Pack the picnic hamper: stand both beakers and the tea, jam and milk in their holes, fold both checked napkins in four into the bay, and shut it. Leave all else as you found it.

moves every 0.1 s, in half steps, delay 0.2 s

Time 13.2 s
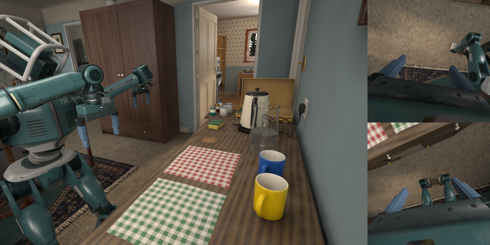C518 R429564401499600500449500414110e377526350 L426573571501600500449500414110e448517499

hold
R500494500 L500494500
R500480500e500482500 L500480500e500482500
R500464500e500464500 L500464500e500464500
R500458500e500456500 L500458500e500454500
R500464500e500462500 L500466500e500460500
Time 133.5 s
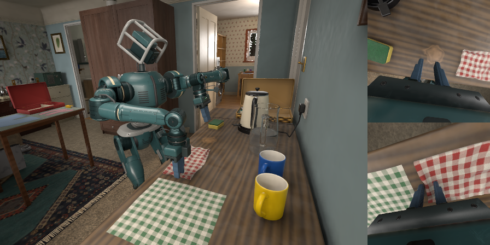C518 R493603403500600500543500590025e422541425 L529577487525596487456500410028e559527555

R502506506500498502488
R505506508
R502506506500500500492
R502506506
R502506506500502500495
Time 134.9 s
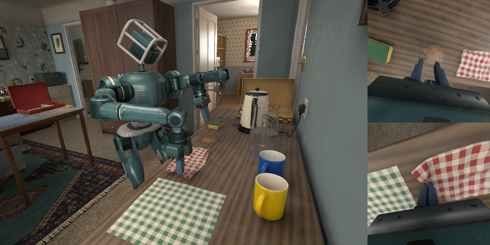C518 R495603405500600500544500590002e422541425 L529577487525596487456500410028e559527555

R512424527e506456504
R514414535
R517418539
R522434551
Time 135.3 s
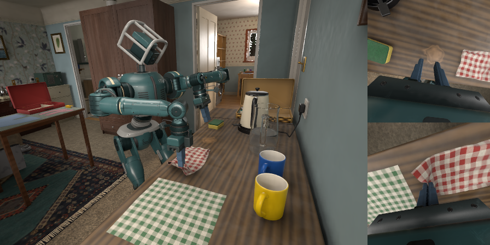C518 R497591410500600500543500590002e423533426 L529577487525596487456500410028e559526555

R528446562
R533468572
R535488578
R535514578
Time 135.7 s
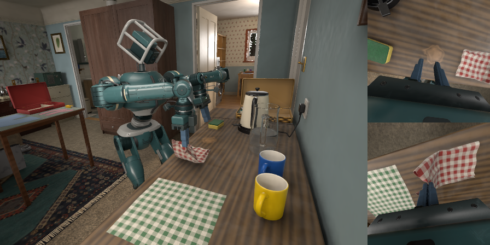C518 R502578421500600500543500590002e428528428 L529577487525596488456500410028e559527555

R535530578
R533548572
R531558564
R526564554
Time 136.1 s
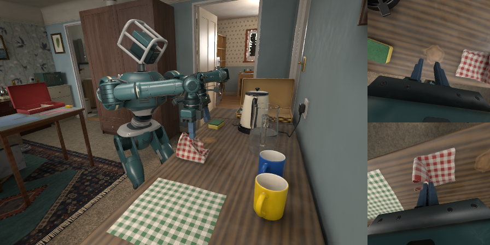C518 R509581437500600500543500590002e435530432 L529577487525596488456500410028e559527555

R521564545
R514560531
R510552521
R505532512
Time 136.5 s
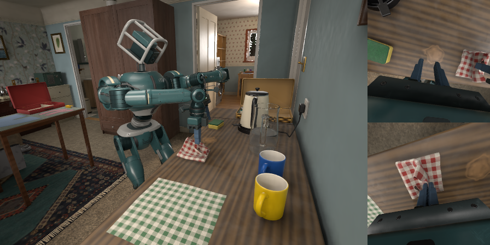C518 R514592447500600500543500590002e440534434 L529577487525596487456500410028e559527555

hold
hold
hold
R500500500500500500523
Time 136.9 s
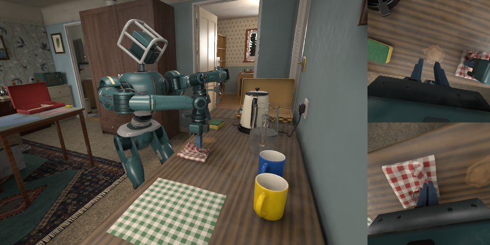C518 R515600450500600501543500590002e441538435 L529577487525596487456500410028e559527555

hold
hold
hold
hold
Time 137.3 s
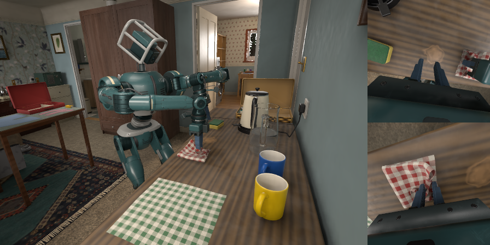C518 R515600450500600501543500590025e441538435 L529577487525596487456500410028e559527555

hold
hold
hold
R500476498
R498436498
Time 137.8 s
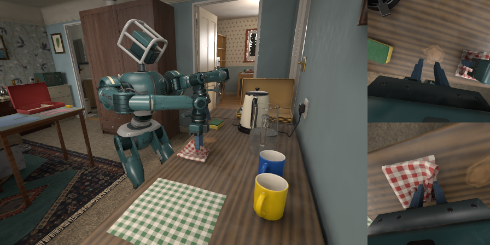C518 R515600450500600501543500590025e441538435 L529577487525596487456500410028e559527555

R485416487500494500500
R466432468500486500500
R446460448500478500500 L493502480
R431478433500472500500 L480504445
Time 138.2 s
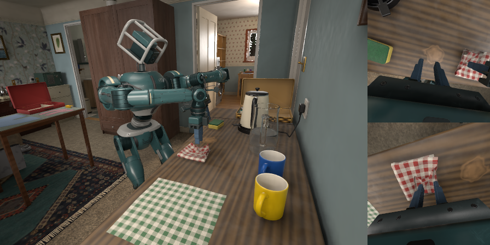C518 R513587448500600500541500591025e438531433 L529577487525596487456500410028e559527555

R425488425500468502500 L468506416
R420492421500468502500 L464506408e462496410
R422492423498468500500 L466508410e456496415
R422492423498468500500e421494481 L468506410500500500500
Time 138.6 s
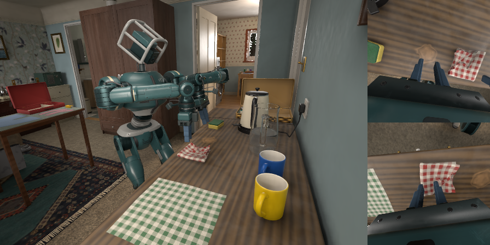C518 R499583434500600500521500598025e422531426 L524578475525596488456500410028e553526541

R420492423500468500500 L466506408
R420492423500468502500 L466506408
R421492425500468502500 L466506408
R422492423500468500500 L468506408
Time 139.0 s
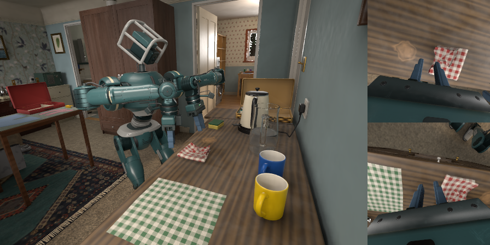C518 R482581418501600500498500600025e405531423 L517580456525596489457500410028e542527524

R422492423498468500500 L466506408
R420492423498468500500 L466506408
R438494440500474502500 L473504428e426504451
R470496470 L488502465
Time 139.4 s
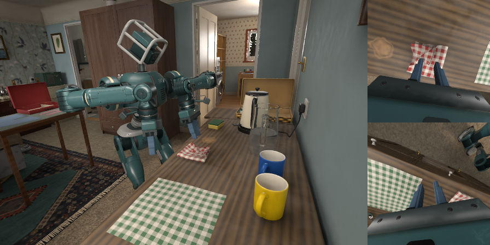C518 R466579402500600500475501597025e392532422 L510581437525596489457501410028e526530510

R496498494 L499500492
R502500502498500500500
hold
hold
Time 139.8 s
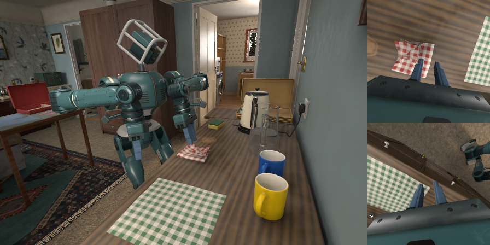C518 R460579396500600500467500594025e389532423 L507581430525596488457500410028e521530507

hold
L490538499500500500505
L482574497
L482588497
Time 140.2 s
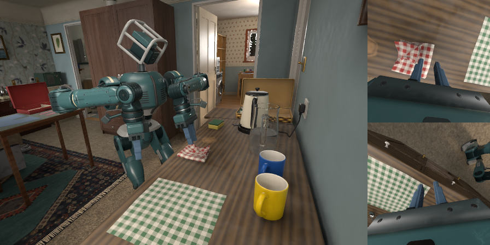C518 R459579396500600499467501594025e389532423 L507582430525596488456500410029e521531507

L492574499
L496554500
L498532500
L500512500
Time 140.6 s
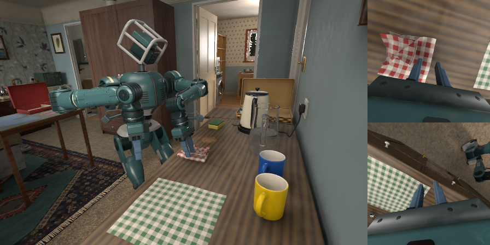C518 R459579396500600499467501594025e389532423 L504598430525596488456500410033e520540505

hold
hold
L502506504500500500492
L505504508500500500484
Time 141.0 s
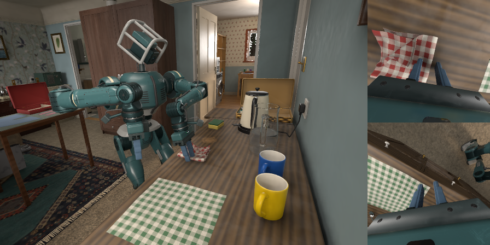C518 R459579396500600499467501594025e389532423 L504600430525596488456500410033e520540505

L505504508e513494507
L505504508500500502491e512496505
L505504510e511498509
L505504510500500500495e513496509
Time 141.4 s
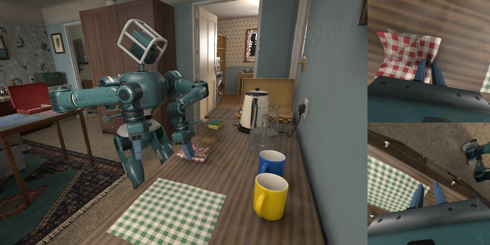C518 R460579396500600499467501594025e389531423 L505600431525596488456500410010e522539506

L505504510500500500495e510498505
L507504510
L505504508
hold
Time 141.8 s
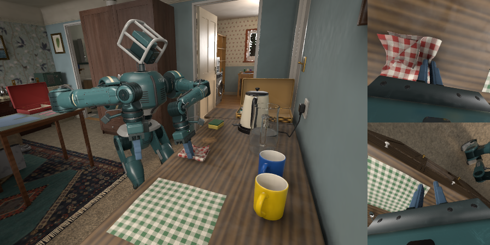C518 R459579396500600499467501594025e389532423 L506600433525596487456499410007e524539508

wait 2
L502502502502498500507
L502500502
L500496502500500500500
L500494500
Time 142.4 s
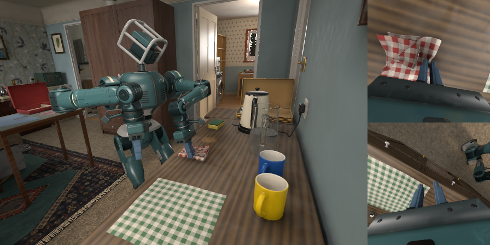C518 R459579396500600499467501594025e389532423 L506600433525596488457500410014e524539508

hold
hold
hold
L500498500500500500493
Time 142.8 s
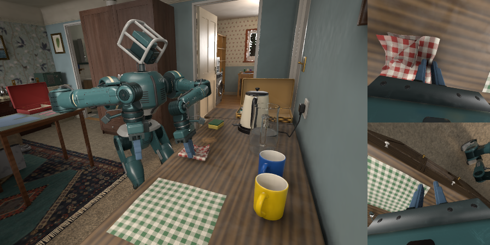C518 R460579396500600499467501594025e389532423 L506599433525596488457500410014e525539508

L500498500500500500493
L500500500500500500493
hold
hold
hold
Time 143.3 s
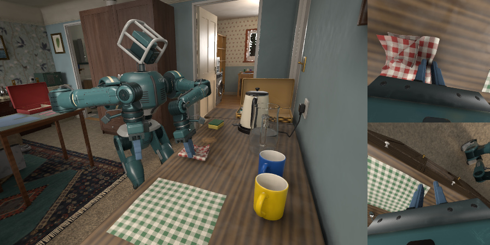C518 R460579396500600499467501594025e389532423 L506599433525596488457500410013e524538508

hold
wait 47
L500502500500500500507
L500504500
L500500500
